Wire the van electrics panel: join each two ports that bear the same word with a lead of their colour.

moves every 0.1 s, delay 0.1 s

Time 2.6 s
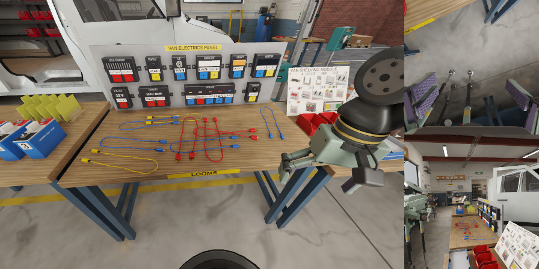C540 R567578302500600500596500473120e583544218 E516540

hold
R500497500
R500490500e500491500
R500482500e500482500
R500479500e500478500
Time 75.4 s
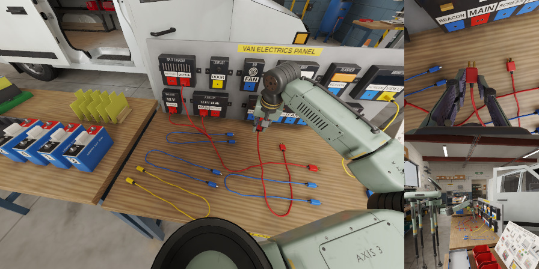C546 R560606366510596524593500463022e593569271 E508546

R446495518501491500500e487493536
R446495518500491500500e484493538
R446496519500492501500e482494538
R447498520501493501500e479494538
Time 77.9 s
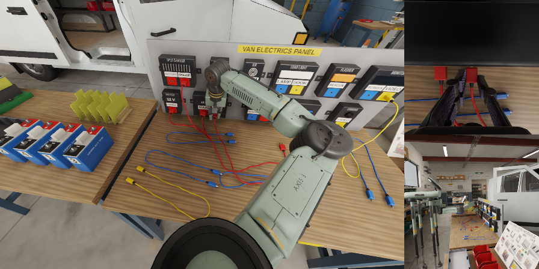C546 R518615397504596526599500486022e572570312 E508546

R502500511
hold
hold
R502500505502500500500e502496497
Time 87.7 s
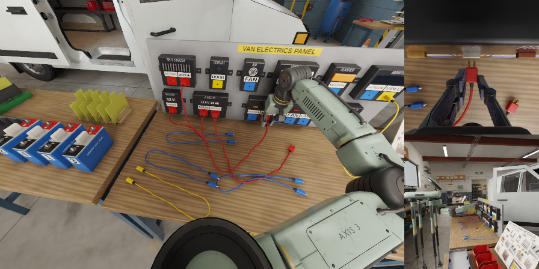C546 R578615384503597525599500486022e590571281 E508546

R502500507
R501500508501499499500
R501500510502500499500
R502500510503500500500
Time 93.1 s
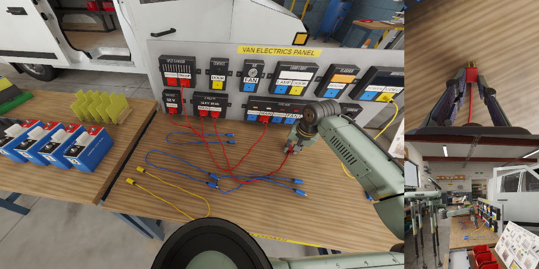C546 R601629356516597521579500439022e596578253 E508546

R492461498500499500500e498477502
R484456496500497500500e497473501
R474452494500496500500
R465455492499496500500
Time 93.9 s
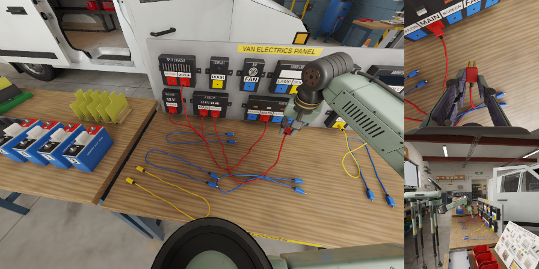C546 R582597352515596522584499445022e593559253 E508546

R443482498499494501500e494484519
R440484499500494501500e493484522
R439485500500493501500e491483526
R441486500500493501500e489482527
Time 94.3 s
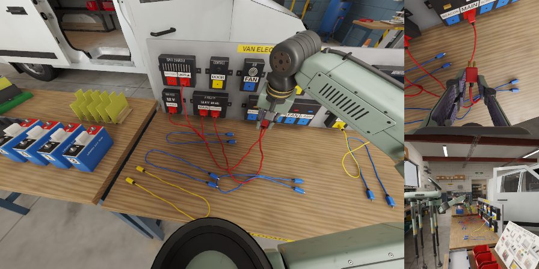C546 R554586350513596523589500454022e590551261 E508546

R441486501500494501500
R440486502500494500500
R441487506500493500500
R442489511500493501500e478493548
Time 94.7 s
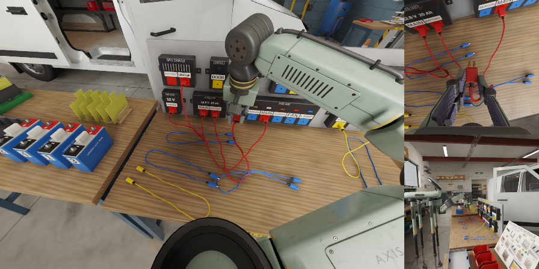C546 R532580351511596524592500461022e584543274 E508546

R444491518500494501500e474496552
R444492524500494501500e467491549
R446493528500494501500e464499551
R447494531501494501500e461505551
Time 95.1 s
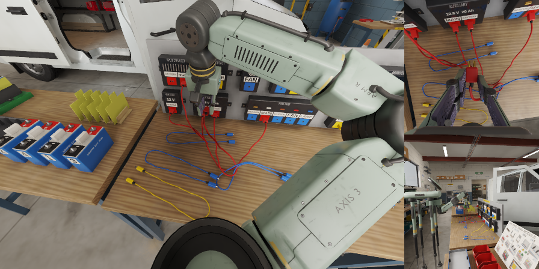C546 R503575358508597525596499472022e572538295 E508546

R450496533501495500500e459500543
R451496534501495500500e456495536
R450496536501495500500e453496532
R455498537501496500500e454499528
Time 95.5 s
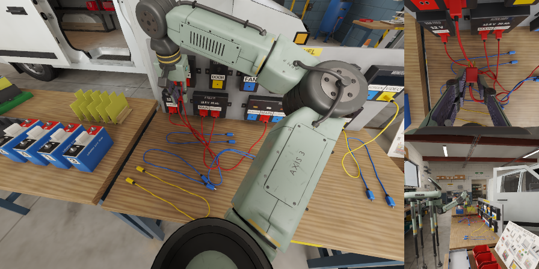C546 R480573372506597525598499480022e553538315 E508546

R468502540501496501500e462504523
R484506541e475508516
R497507536e484508511
R503505528
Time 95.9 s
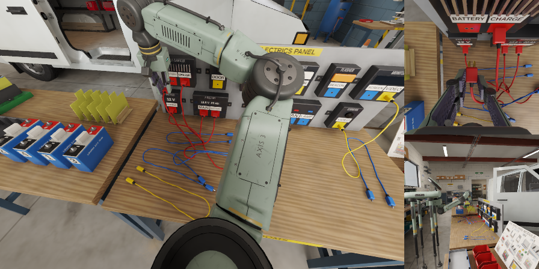C546 R466574388504597525599500485022e536539326 E508546

R504502516501499500500
hold
hold
R501500500
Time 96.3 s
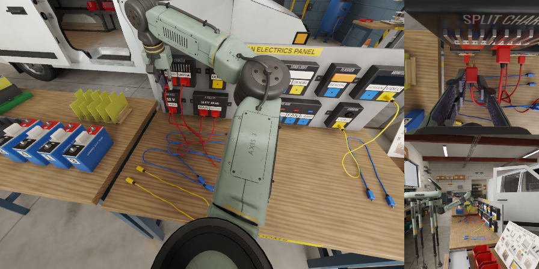C546 R466575396504597526599500486022e533541328 E508546

hold
hold
R501499505
R501499511
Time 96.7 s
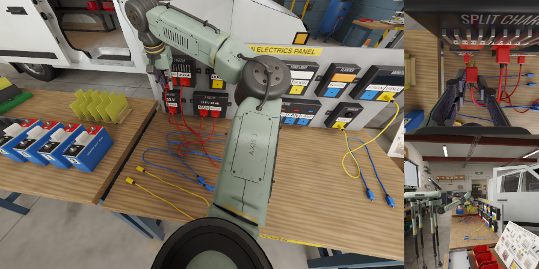C546 R466575396504597526599500486022e534541328 E508546

R501500512
R502500511
R502500509
R501500507
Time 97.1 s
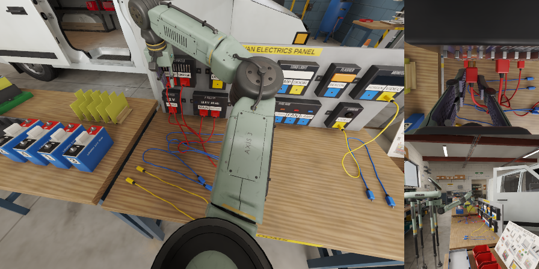C546 R467575401504597526599500486022e531542329 E508546

R501500507
R501500508501500500500
R501500509502500500500
R502500511
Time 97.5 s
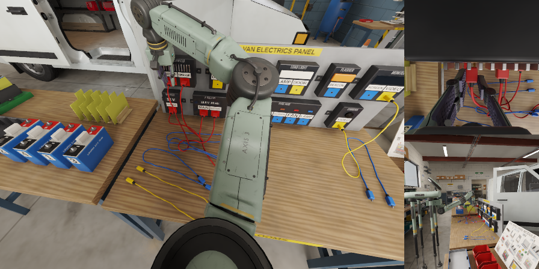C546 R467575404504597526599500486022e529543330 E508546

R502500512503500500500
R502500514
R502500514
hold
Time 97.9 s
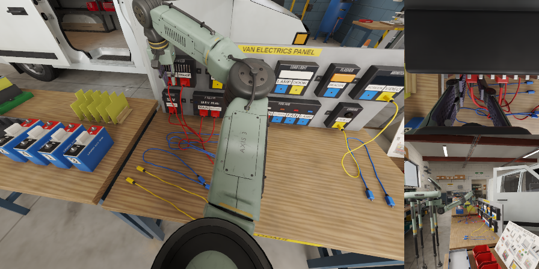C546 R468575406504597525599500486022e528544331 E508546

R502500510504500500500
hold
hold
R501500506503500500500e501496498
R500500501501500500500e502496497
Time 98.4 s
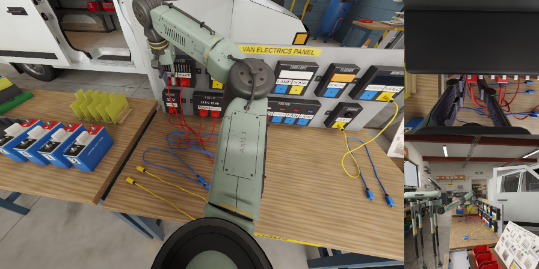C546 R468575406504597525599500486022e528544331 E508546

R500500500
R500500500500500500514
hold
hold
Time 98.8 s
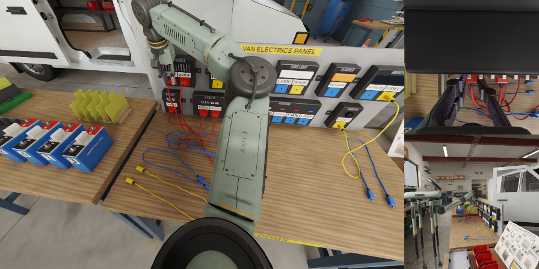C546 R468575405504597525599500486022e528542330 E508546

hold
hold
hold
R499489494
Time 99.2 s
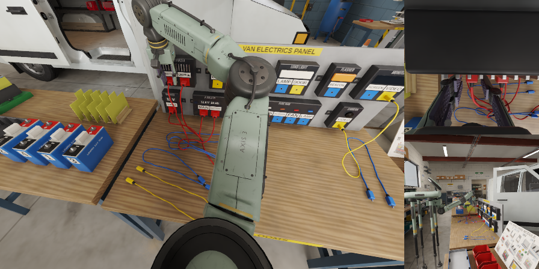C546 R468575405504597525599500486036e528542330 E508546

R498478486501500501500
R497475472502499502500
R495479461503499504500
R494484456503499504500e525500491
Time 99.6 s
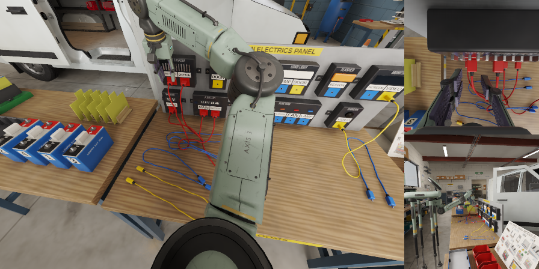C546 R467567399502596527599502487036e531539328 E508546

R494488456e519501493
R494494463498500498500e505495495
R495498474495501495500e492491498
R496500486495501496500
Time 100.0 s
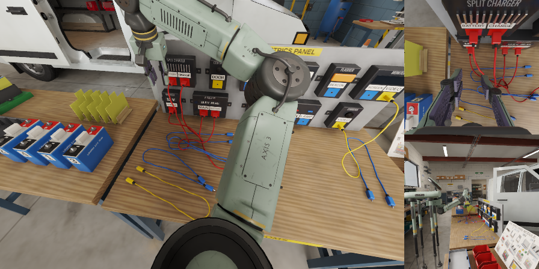C546 R464562381500596530599504488036e539538324 E508546

R499500496498501498500
hold
hold
hold
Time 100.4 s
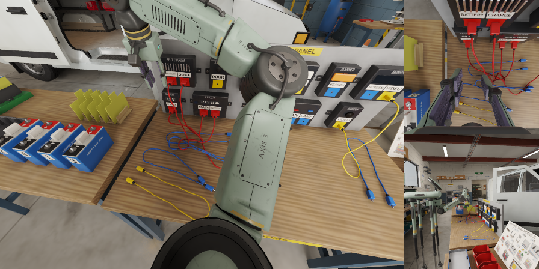C546 R464562377504596526599500486036e536536324 E508546

B500498500
B500493500
B500487500
B500482500
B500478500
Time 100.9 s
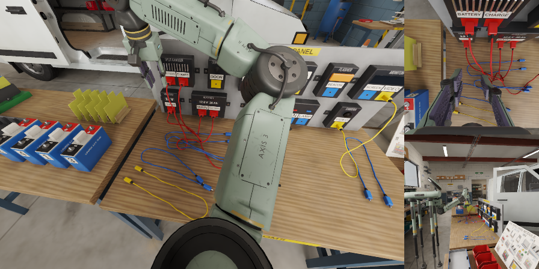C546 R464562377504597526599500486036e538536324 E508546

B500474500
B500469500
B500466500
B501464500
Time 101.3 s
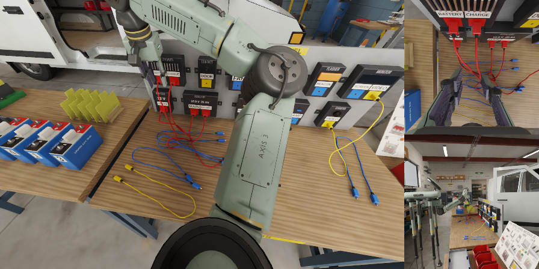C546 R464562377504597526599500486036e537536324 E508546

R499500500 B501461500
B500459500
B500459499
B500458499
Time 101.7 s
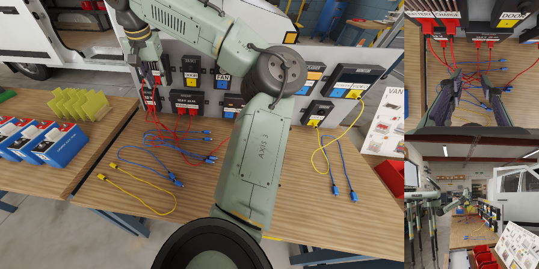C546 R463562377504597526599500486036e536536324 E508546

B500457500
B500459500
B500460500
B500463500
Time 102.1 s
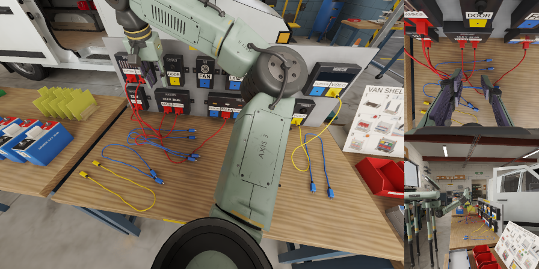C546 R463562377504597526599500486036e536536324 E508546

B501465500
B501469500
B500472500
B500476500
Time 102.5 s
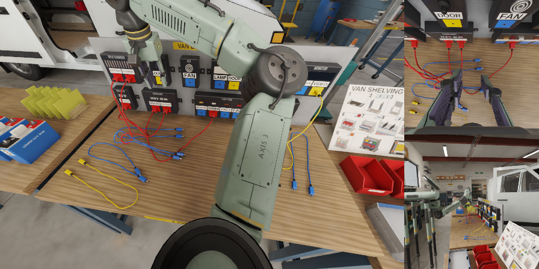C546 R463562377504597526599500486036e536536324 E508546

B500480500
B500485500
B500490500
hold
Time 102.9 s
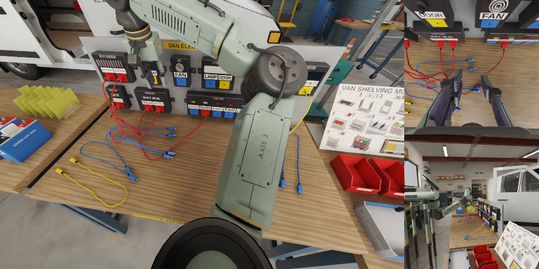C546 R463562377504597526599500486036e536536324 E508546

hold
hold
hold
hold
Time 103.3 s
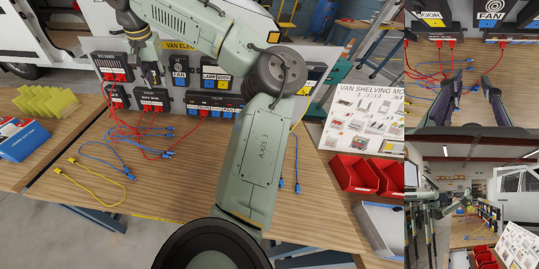C546 R463562377504597526599500486036e536536324 E508546

R500509494499506499500
R500519487499512499500
R500525482500518500500
R502529479501524501500
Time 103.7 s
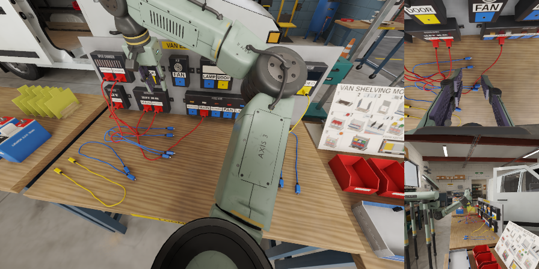C546 R463566374507597525598499478036e537536324 E508546

R501530479501529501500e502498498
R500531479500533500500e497496499
R500531479499535500500e495497500
R500531480499535501500e494499502
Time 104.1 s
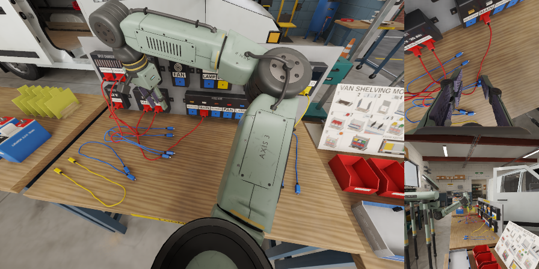C546 R464579365516596521580500440036e538536323 E508546

R500530482500534501500e495501503
R501531484500534500500e495502504
R501533486500534500500e495504504
R501536487500534500500e496507505
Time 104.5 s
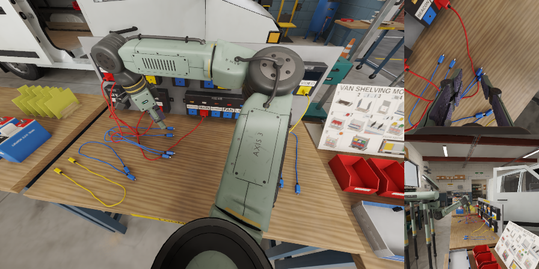C546 R464593357524596510539500408036e536536325 E508546

R500537491500529501500e497509506
R500536494500524501500e498505504
R500530498500516500500e493493499
R500523500500508500500e490483494
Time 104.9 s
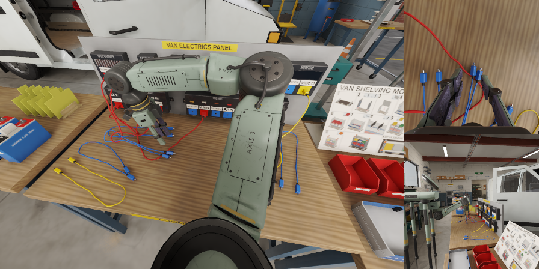C546 R464609353526597499495500400036e534539327 E508546

R500512500e493486494
hold
R500499500500500501500
hold
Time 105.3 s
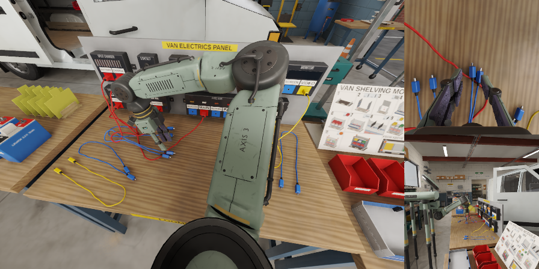C546 R464615353526596497488500401036e531534325 E508546

R500500501
hold
R505502499500500500488
R515505497500499500500e516508499
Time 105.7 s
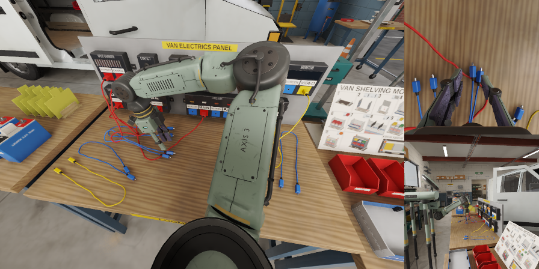C546 R464615353526597497488500401036e531534325 E508546

R520511496500498500500e521512499
R518519497e517512500
R512521498500499500500e509509501
R505519499e501504502
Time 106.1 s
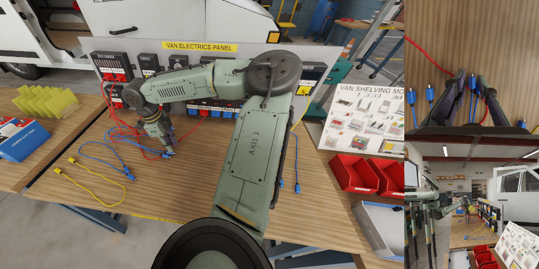C546 R471620352526597497489500401024e538538324 E508546

R501514500e496500501
R500509500e495499501
R500506499e497498500
R500503500
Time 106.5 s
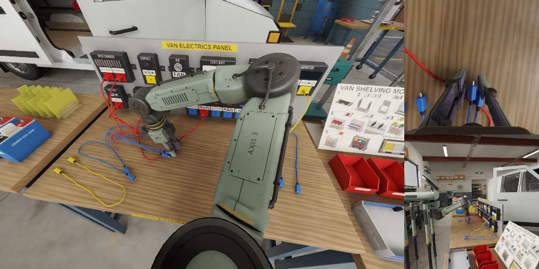C546 R473627352526597497490500401024e538539325 E508546

R497501500
R493500501e492496501
R491500501e488493501
R490500501e488493501
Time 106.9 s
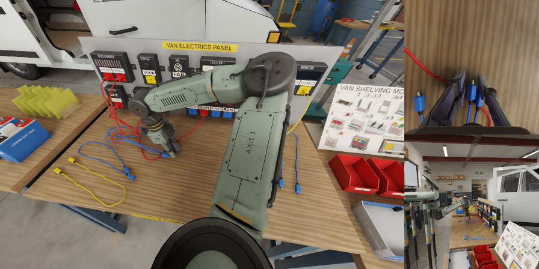C546 R471627352526597498490500400024e536538325 E508546

R490500501e488495502
R491500501e489496501
R490500501e489496501
R490500501e488496502
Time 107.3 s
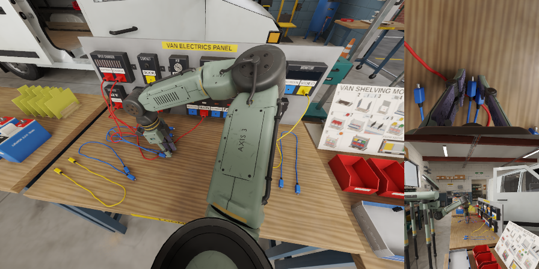C546 R468628352526597498490500401024e531536326 E508546

R492499501e491497501
R496500500
hold
hold
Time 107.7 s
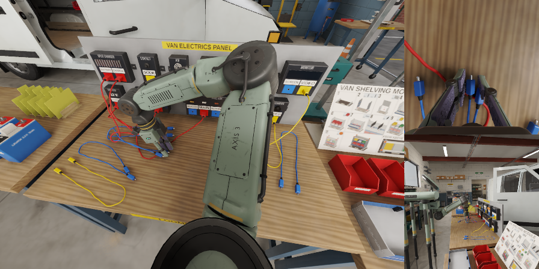C546 R464627352526597498490500401024e527534326 E508546

hold
R498500501
R497500502500500500476
R497500502
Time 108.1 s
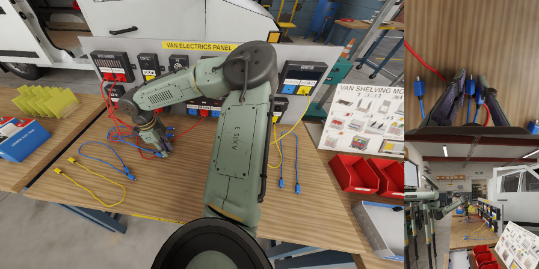C546 R464627353526597498490500401024e527535326 E508546

R499500501
hold
hold
hold
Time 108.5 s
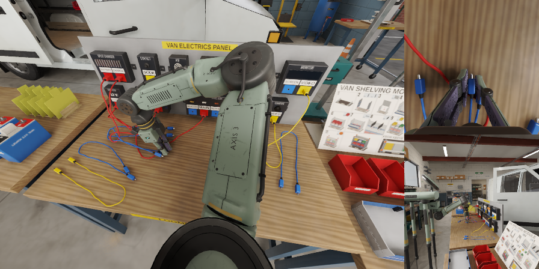C546 R463627353526597498490500401014e527535327 E508546

hold
hold
R501499500
R507497499500498500500e510503499
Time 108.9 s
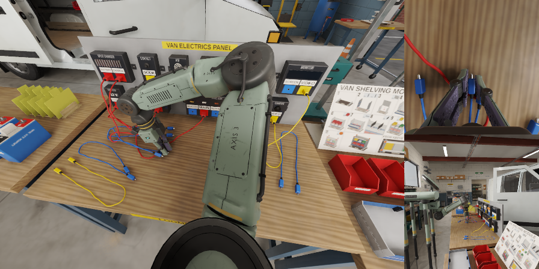C546 R463627353526597498490500401013e527535327 E508546

R516494499500496500500e522508498
R527495499500493500500e533515496
R536497499499489500500e542522494
R538500499499487500500e544526492
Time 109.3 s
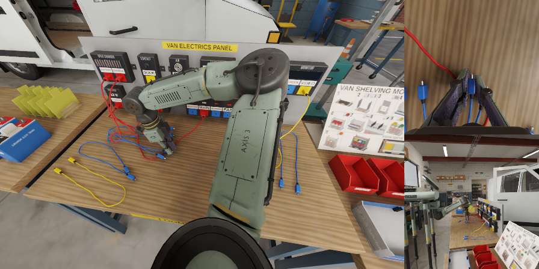C546 R470625353526597500496500400013e536538326 E508546

R538501499500487499500e542527490
R531503500500490499500e531518489
R525505501500493499500
R516505501500496499500
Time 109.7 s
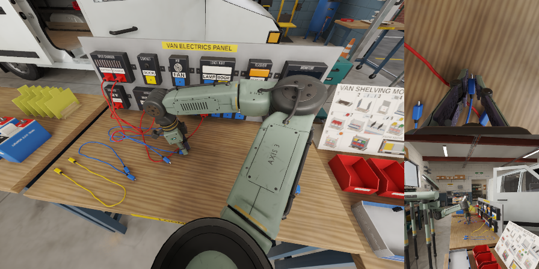C546 R485626352525597504514500401013e554549321 E508546

R509504501500498500513
R504503501
hold
hold
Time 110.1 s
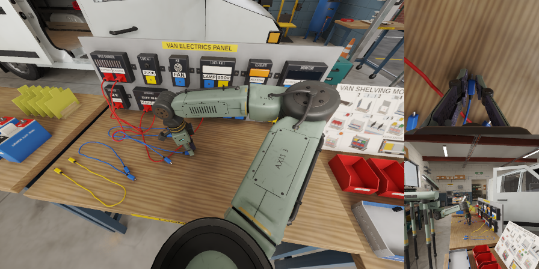C546 R490628353525597505518500402018e558550318 E508546

hold
hold
hold
hold
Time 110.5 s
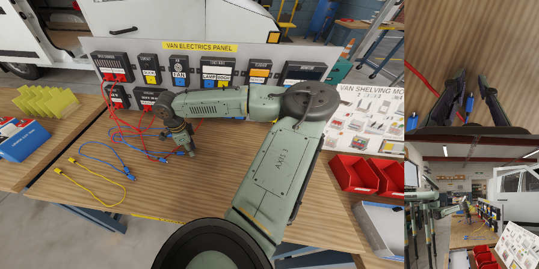C546 R490628353525597505518500402026e558550319 E508546

hold
hold
hold
R497500500500506500500
